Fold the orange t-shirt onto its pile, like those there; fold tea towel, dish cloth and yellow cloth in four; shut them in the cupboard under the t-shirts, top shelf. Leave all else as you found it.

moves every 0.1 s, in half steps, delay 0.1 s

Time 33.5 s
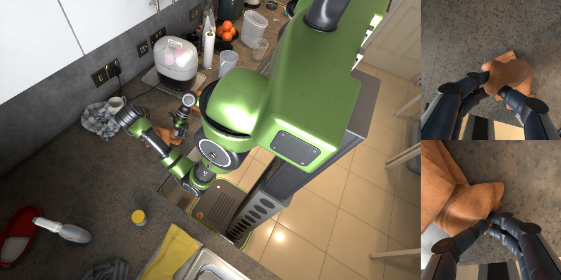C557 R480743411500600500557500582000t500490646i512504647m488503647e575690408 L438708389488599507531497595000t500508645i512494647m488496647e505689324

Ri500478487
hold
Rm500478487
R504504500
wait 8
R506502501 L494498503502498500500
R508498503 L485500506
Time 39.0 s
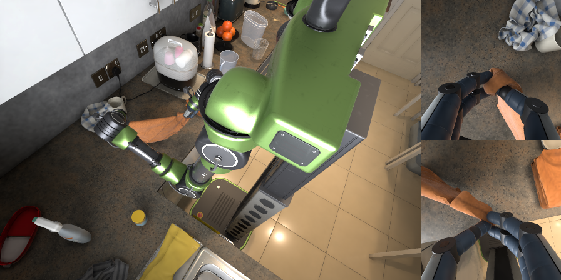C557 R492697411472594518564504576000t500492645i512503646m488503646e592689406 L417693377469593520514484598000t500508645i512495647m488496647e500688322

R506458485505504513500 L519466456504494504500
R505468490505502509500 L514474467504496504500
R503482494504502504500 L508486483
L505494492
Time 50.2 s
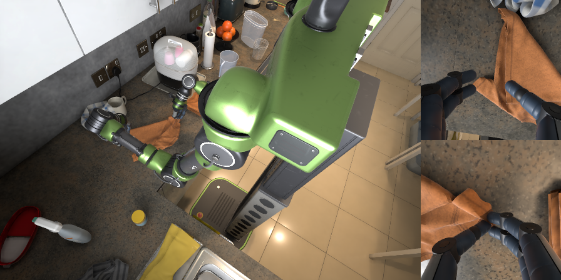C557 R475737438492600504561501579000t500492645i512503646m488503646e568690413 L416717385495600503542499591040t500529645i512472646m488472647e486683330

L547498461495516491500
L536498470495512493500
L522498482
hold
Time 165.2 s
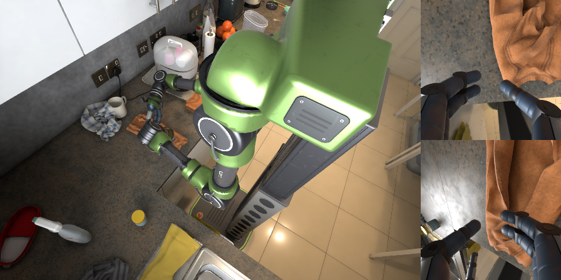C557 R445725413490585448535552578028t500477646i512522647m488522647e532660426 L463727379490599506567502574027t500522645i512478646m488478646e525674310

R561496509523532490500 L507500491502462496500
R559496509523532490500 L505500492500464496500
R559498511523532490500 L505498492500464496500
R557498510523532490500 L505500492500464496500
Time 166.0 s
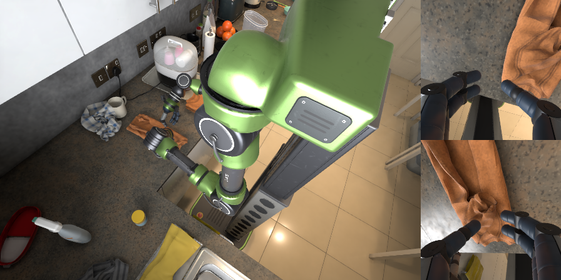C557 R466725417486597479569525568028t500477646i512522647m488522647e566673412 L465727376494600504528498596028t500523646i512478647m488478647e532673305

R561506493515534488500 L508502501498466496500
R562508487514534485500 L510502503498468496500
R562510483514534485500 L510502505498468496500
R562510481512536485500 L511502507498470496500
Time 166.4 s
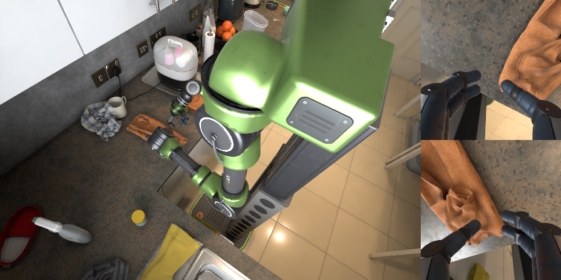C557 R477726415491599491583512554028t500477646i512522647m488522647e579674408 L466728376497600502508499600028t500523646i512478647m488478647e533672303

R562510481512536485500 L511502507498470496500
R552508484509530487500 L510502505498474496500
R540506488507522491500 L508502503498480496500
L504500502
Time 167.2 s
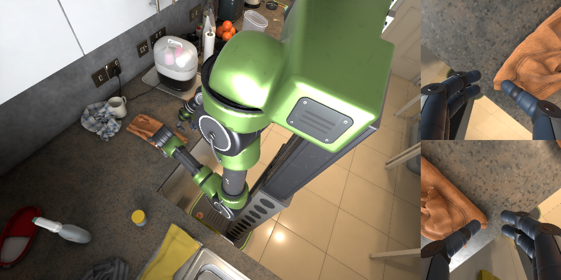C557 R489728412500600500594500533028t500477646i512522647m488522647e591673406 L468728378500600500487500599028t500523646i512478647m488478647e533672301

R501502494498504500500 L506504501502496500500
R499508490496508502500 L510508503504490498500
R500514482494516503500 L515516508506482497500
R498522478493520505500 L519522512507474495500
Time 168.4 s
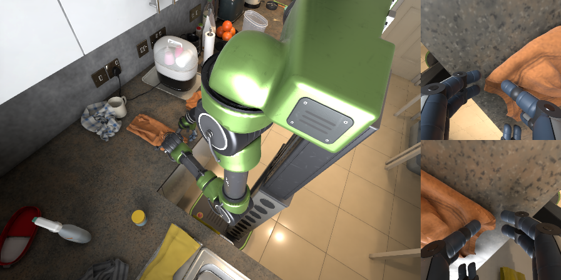C557 R488741405495599491599506511028t500477646i512522647m488522647e593673407 L474741382505599509460494592028t500523646i512478647m488478647e534671297

hold
hold
hold
R502502500 L502502500
hold
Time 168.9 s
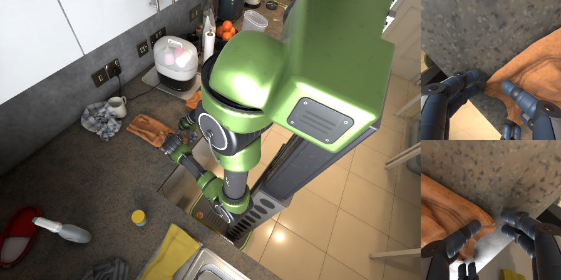C557 R488743405495599491599506511028t500477646i512522646m488522647e593673407 L474743382505599509460494592028t500523646i512478646m488478647e534671298

R500504500 L500504500
hold
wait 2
R500504500t500506500i500496501m500494500 L500504500t500495500i500504501m500505500
hold
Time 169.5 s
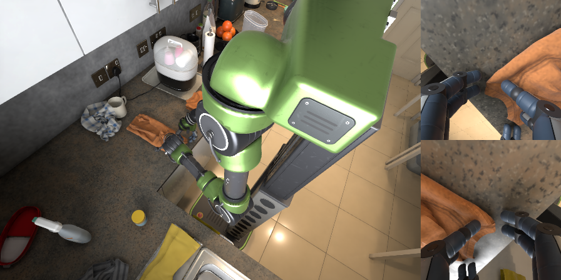C557 R488743405494599491599506511028t500477646i512522646m488522647e593673407 L474743382505599509460494592028t500523646i512478646m488478647e534671298

Rt500506500i500495501m500494500 L500504502t500495500i500504500m500505500
Rt500506500i500495500m500494500 Lt500495500i500505500m500505500
Rt500506500i500494500m500494500 Lt500495500i500505500m500505500
Rt500506500i500494500m500494500 Lt500495500i500505500m500505500
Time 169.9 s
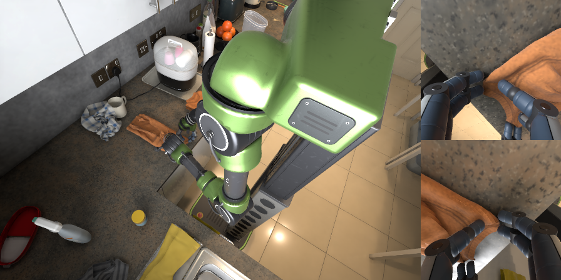C557 R488743405494599492599506511016t500484646i512518647m488515647e593673407 L474743383505599509460494592018t500518646i512482646m488484647e534671298

Rt500506500i500495500m500494500 L502504498t500495500i500505500m500505500
R502506498t500506500i500495500m500494500 Lt500495500i500505500m500505500
Rt500506500i500495500m500494500 L502506496t500495500i500505500m500505500
Rt500501499i500494499m500493499 Lt500495500i500505500m500506500
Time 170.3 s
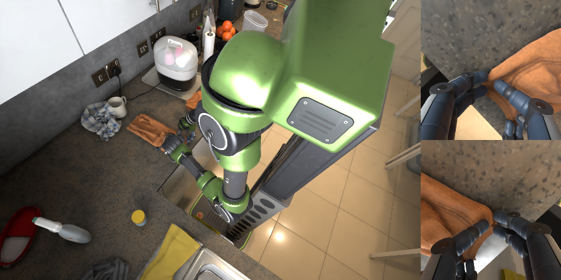C557 R487743405494599491599507511004t500489646i512511647m488509647e593673407 L474743383505599509460493592007t500513646i512488647m488490647e534671298

R506506501i500494500m500493499 Lt500499500i500505500m500506500
Ri500494500 Li500505500m500506500
Ri500495500 Lt500501500i500506500m500506500
R502506500m500499500 Li500506500
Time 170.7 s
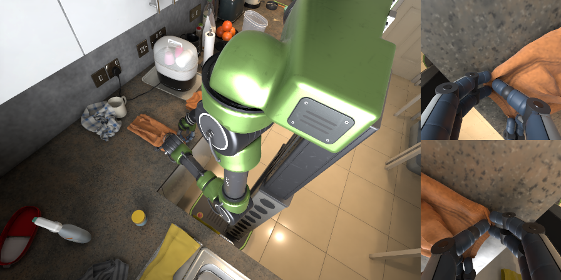C557 R487743405494599491599507511000t500489645i512506647m488502647e593673407 L474743383505599510460493591000t500511646i512493647m488496647e534671298

Rt500511495i500491496m500491496 Lt500499500i500502499m500502499
Rt500522489i500484491m500483491 Lt500487495i500509495m500509495
Rt500528483i500478487m500478487 Lt500477488i500516490m500517490
Rm500481488 Lt500471482i500522487m500521487
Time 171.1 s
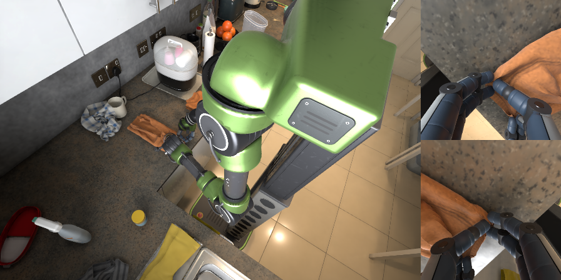C557 R487743405494599491599507511000t500491645i512504647m488498646e593673407 L474743383505599510460493591000t500510645i512496647m488500646e534671298

L502504498
Rm500483489 L502504498t500474484
R500504500t500525485 L500504500m500516490
R500506500 L500506500t500475485
L500506500
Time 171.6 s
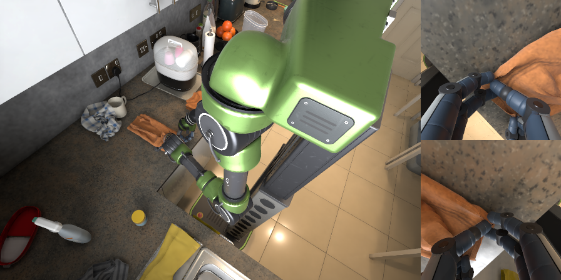C557 R487743405494599491599507511000t500492644i512504646m488496645e593673407 L474743383505599509460493592000t500507644i512496646m488505644e534671298

R500506500 L500506502
R498506500
hold
hold
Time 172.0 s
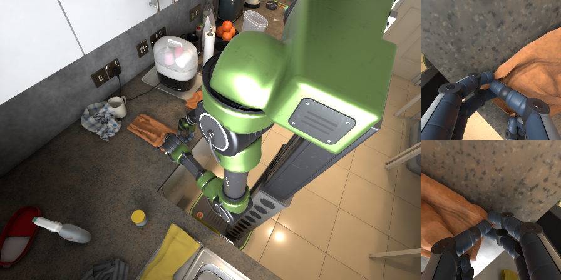C557 R487743405494599491599507511000t500492644i512504646m488496645e592673407 L474743383505599509460494592000t500507643i512496646m488505644e533672298

hold
R500504500
hold
hold
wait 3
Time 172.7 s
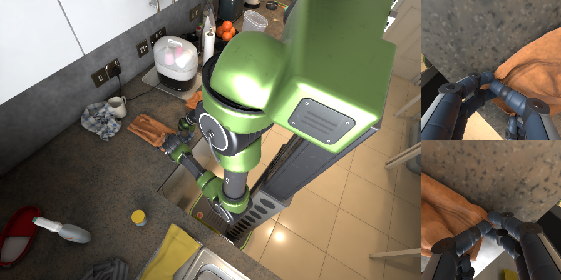C557 R487743405494599491599507511000t500492644i512504646m488496645e592673407 L474743383505599509460494592000t500507643i512496646m488505644e533672298

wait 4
R500500500 L498500502
R498496502 L498496502
R496486504500498500500 L496486504500502500500
R494478503 L494476503
R496472504500496500500 L494470503500504500500
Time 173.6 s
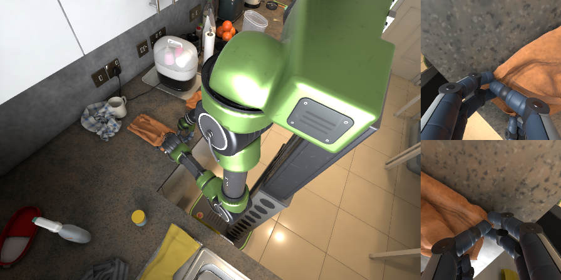C557 R486742405494599491599506511000t500492644i512504646m488496645e592673407 L473743383505599509461494592000t500506643i512496646m488504644e533672298

R496470504500496500500 L494470503
R496470504500496500500 L496470504
R494470503500496502500 L497470506500502498500i500521488
R494470503 L495470506500502500500
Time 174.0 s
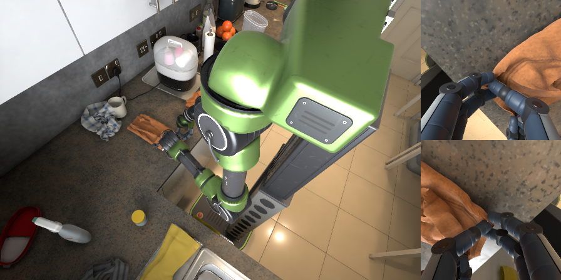C557 R485737406495599491599506514000t500492644i512504646m488496644e591673407 L472738384506599509462494592000t500506643i512497646m488504644e533672299

R493470505502498502500 L493472505t500481488i500517490
R491470505 L492472503502500502500
R491472505502500502500 L492472503502500502500
R491472505502500502500 L491472505502500504500m500513491
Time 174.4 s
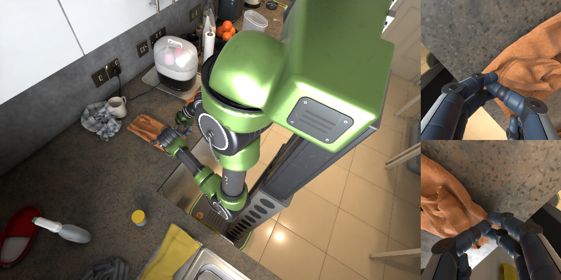C557 R484732407494599492599507515000t500492644i512504646m488496644e591673407 L470732385505599509463494593000t500502642i512501644m488505644e532672300

R493474505502500502500 L491472505
R493478505502500502500 L493478505502500502500
R496482504502500502500 L496482504t500485492i500513493m500509494
L498490502t500491495i500508496m500504497
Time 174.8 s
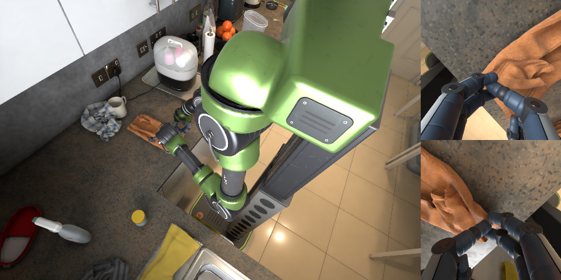C557 R482728408492599492598509515000t500492644i512504646m488496644e590673407 L469728386504599510463492593000t500502642i512501644m488505643e532672301

Lt500498499i500503499m500499500
Lt500504502i500498501m500495502
Lt500505502i500497501m500494502
Lt500505501
Lm500495502
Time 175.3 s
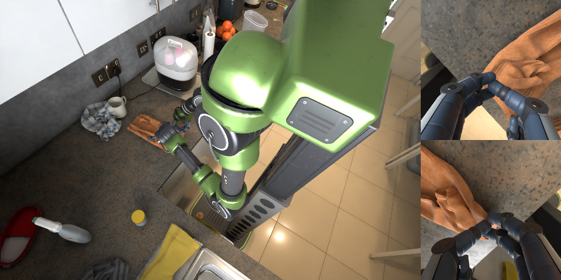C557 R481726408492599493598509515000t500492644i512504646m488496644e589673407 L468727386503599510463492593000t500505643i512498646m488500644e532672301

R504504498 L500500496500504502500t500509502i500493501m500489503
R506510497 L497502492500510502500t500517502i500483501m500479503
R511520493498500498500 L494504483498518502500t500521502i500478501m500480502
R515526492 L492506477498524502500m500481500
R517532492498500498500 L492508477498528502500t500508501i500490500m500489500
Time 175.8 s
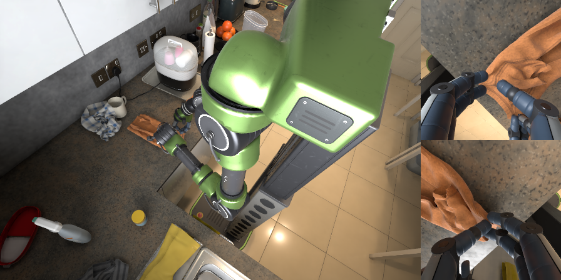C557 R482728408492599493598509515000t500492644i512504646m488496644e590673407 L467727385503599510468492594019t500520645i512484647m488484647e532672302

R517532494498500498500 L494508477498528502500t500502500
R515534494 L498508482498526502500m500498500
R513534493498502500500 L500508484498524502500t500499500
R513536493498504500500 L504510486498524502500m500501500
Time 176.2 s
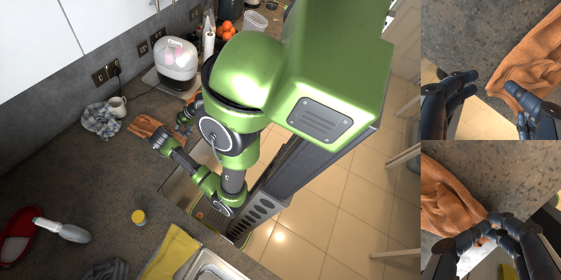C557 R485734406494599492599507515000t500492644i512504646m488496644e591673407 L466728381504600508484493598037t500528645i512474647m488474647e532672303

R513534495 L503510488498522502500
R510528497500504500500 L505508490498518502500t500499500i500501499
R506520497 L505506492500512502500
R504512498 L503502494500508500500
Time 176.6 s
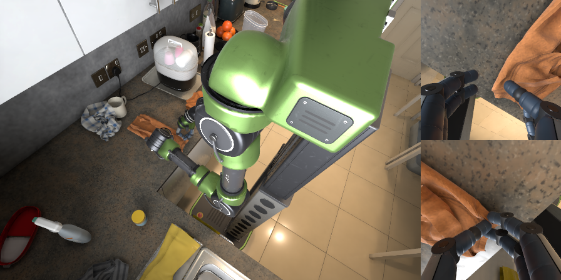C557 R486740406494599491599507513000t500492644i512504646m488496644e593673407 L466730379503600506498494600035t500527645i512474647m488474647e532673304

hold
hold
L502500500
hold
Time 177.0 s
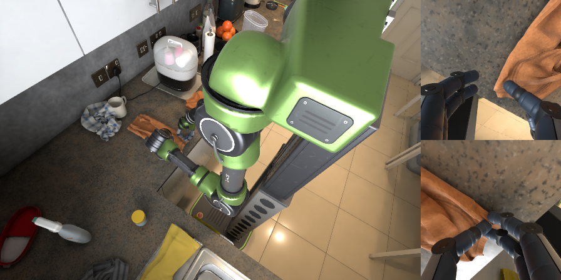C557 R487742406494599491599507512000t500492644i512504646m488496644e593673407 L466731379504600506501494600035t500527645i512475646m488474647e532673304

hold
R502498500496500502500 L506502503498500502500
R504498500493500505500 L511508505498500504500
R506496503487500509500 L519514512496500504500
R506496503485500510500 L524522517493502505500
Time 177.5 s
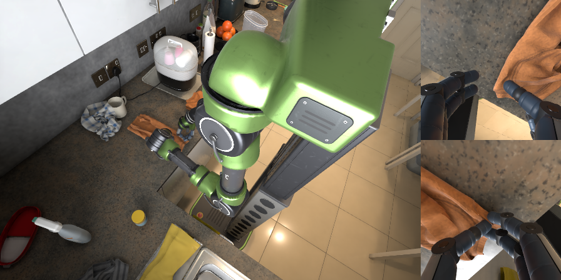C557 R487742406493599489599509512000t500492644i512504646m488496644e593673406 L467731379503600505501495600035t500527645i512475646m488474647e532673304

R504496504483500510500 L524526519493502505500
R504498502485500508500 L522530519494502503500
R504500502489500507500 L518532516496500502500
L514532516498500502500
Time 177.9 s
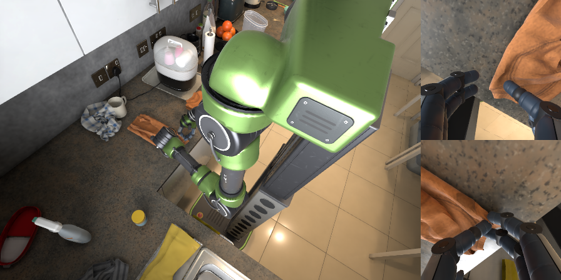C557 R487741406487597480598515511000t500493644i512504646m488496644e595672405 L471736382500600501503499600035t500527645i512475646m488474647e530673303

R502500500498500502500 L511528511
L507522507
L506516503
L504512502
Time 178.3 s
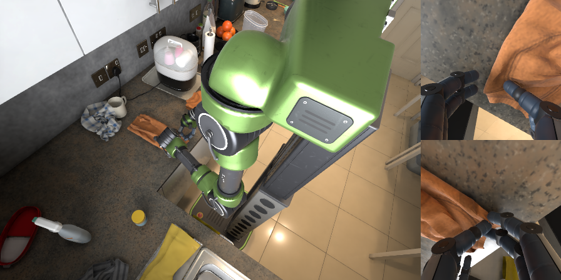C557 R487741406485596477598517511000t500493644i512504646m488496644e596672404 L473741385500600500502500600035t500527645i512475646m488474647e529673303

hold
Li500500501
hold
Lt500500501
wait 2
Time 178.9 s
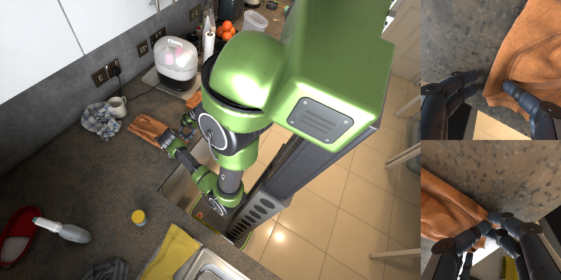C557 R487741406486596477598517511000t500493644i512504646m488496644e596672404 L473743385499600500503500600033t500525645i512475647m488474647e529673303

L502504498
hold
Lt500501501
hold
L500506496
Lt500502500
hold
Lt500502500
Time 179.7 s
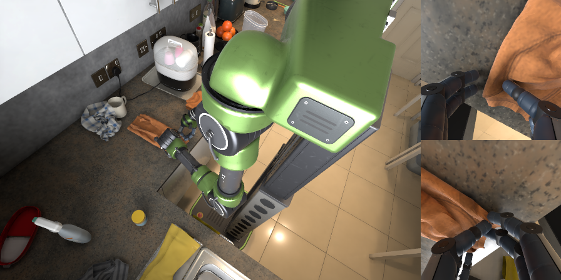C557 R488741406485596477598517511000t500493644i512504646m488496644e596672404 L473743385499600501503499600034t500526645i512475647m488474647e529673303

L502504498t500502500
Lt500497501i500505500m500505500
Lt500496501i500506500m500506500
L502504500t500496500i500506499m500506499
Lt500494500i500506500m500506500
L502506500t500494500i500506500m500506500
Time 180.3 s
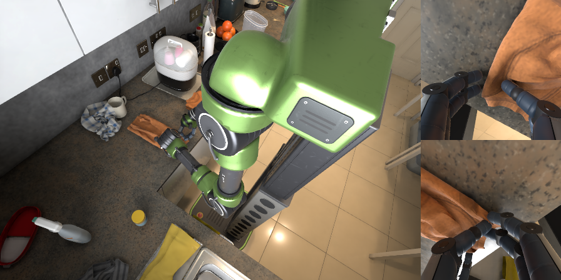C557 R487741406485596477598517511000t500493644i512504646m488496644e596672404 L473743385499600501503499600026t500523646i512480647m488480647e529673303

Lm500505500
L502506500t500495500i500506500m500506500
Lt500495500i500506500m500506500
Lt500495500i500506500m500506500
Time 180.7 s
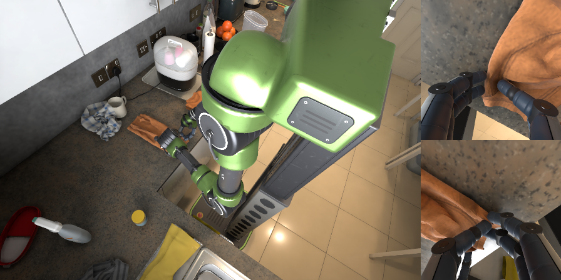C557 R488741406485596477598517511000t500493644i512504646m488496644e596672404 L473743386499600501503499600014t500517645i512486647m488486647e529673304

L502506498t500496500i500506499m500506499
Lt500496500i500506499m500506499
L502506500t500496501i500506500m500506500
Lt500501500
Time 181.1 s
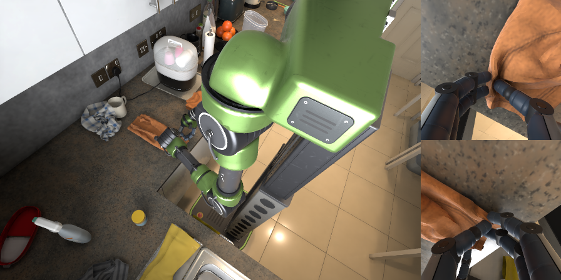C557 R488741406485596477598517511000t500493644i512504646m488496644e596672404 L473743386499600501502499600003t500512645i512493646m488492647e528673304

Li500506500m500506500
Lt500495498i500505497m500506497
Lt500484493i500512493m500513493
Lt500474486i500519488m500520488
Lt500472484i500522487m500522487
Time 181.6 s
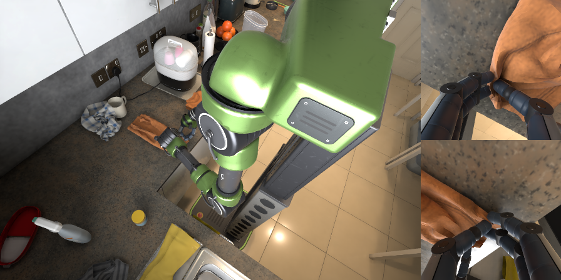C557 R487741406486596477598517511000t500493644i512504646m488496644e596672404 L473743387499600501502499600000t500511644i512496646m488496647e528673304

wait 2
R500492500 L502498498
R498486500 L500488498500498498500
R496478502502500498500 L496476500502496496500
R494470503 L492464501504494496500
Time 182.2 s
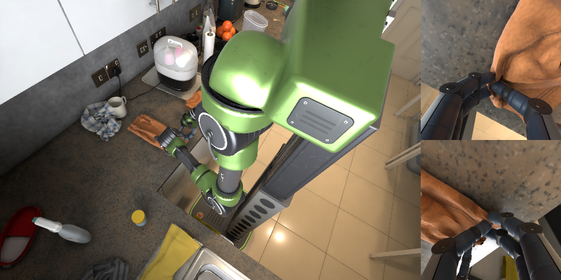C557 R487740406486596477598517511000t500493644i512504646m488496644e596672404 L473743387500600500502500600000t500509644i512497646m488496646e528673304

R491466505504500498500 L490458503504494496500
R489462505 L490458503504494496500
R489462505504500498500 L489458505504492496500
R487462507 L487458505504492498500
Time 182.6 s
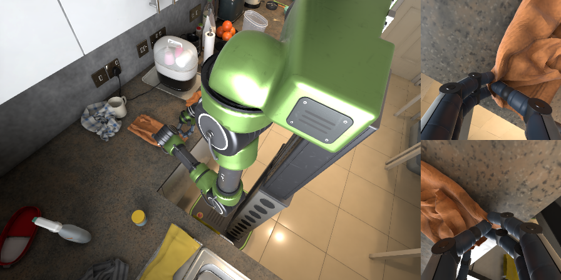C557 R486735407486597479598516511000t500493644i512504646m488496644e595673404 L471736387502600503499497600000t500509644i512497646m488496646e528673305

R487462509504500500500 L487458507504492498500
R485460508504500500500 L485460508504492498500
R485460508504500500500 L485460508506492499500
R483460508504502500500 L485460508506492501500
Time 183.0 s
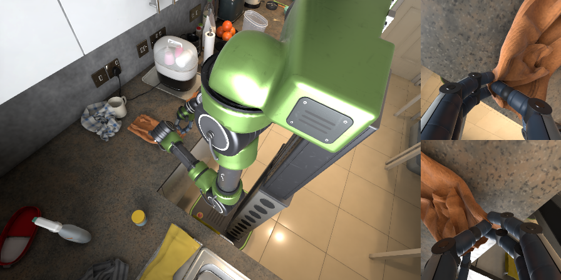C557 R483728409487597481598516511000t500493644i512504646m488496644e593673405 L468729388503600506494494600000t500509644i512497646m488496646e528673306

R483462510504502500500 L483462510504490500500
R481462512504502500500 L483464510504490500500
R479464512504502500500 L481466512504490500500
R476468514504502500500 L479466512504490500500
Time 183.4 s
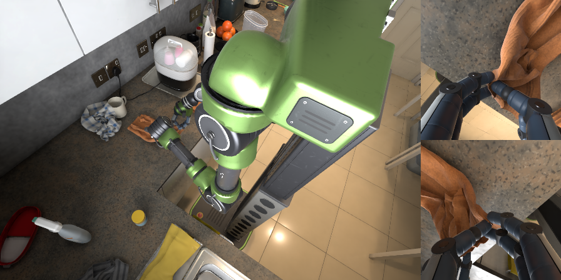C557 R480721411486598483598516511000t500493644i512504646m488496644e589673406 L465722390503600509488491599000t500509644i512497646m488496646e526673307

R474470515504502502500 L476468514504488498500
R474472517504502502500 L474470515504488498500
R474472517504504500500 L474474515504488500500
R472472517504504500500 L472474517504488500500
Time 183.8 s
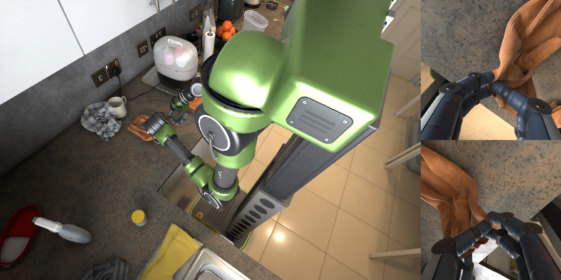C557 R475716414485598486598516510000t500493644i512504646m488496644e585674406 L461717393503599512481489598000t500509644i512497646m488496646e524674310

R470476517504504500500 L472476517504488500500
R470480519504504500500 L470480517504488500500
R468484519502504500500 L470484519504490500500
R466486520502504500500 L468486519502490500500
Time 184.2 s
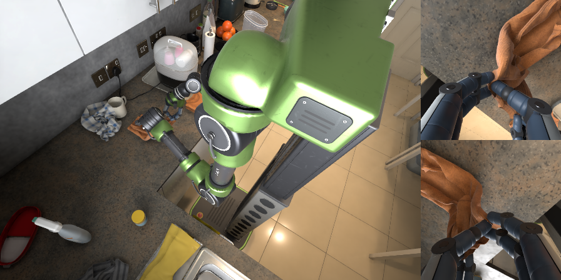C557 R469712417485598488598516508000t500493644i512504646m488496644e579674408 L455712396502599514474487596000t500509644i512497646m488496646e521674313

R466490520502504502500 L468490519502490498500
R465490522502506502500 L468490521502490498500
R465492522 L468492521502490500500
R466492520500504500500 L468492519502490500500
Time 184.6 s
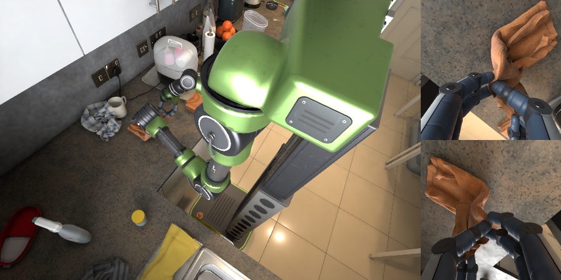C557 R463710421484598490598517505000t500493644i512504646m488496644e572674409 L449711400502599516468485594000t500509644i512497646m488496646e516674317

R472494517500504500500 L474494515
R481496512 L481496512502494500500
R489496507500502502500
hold
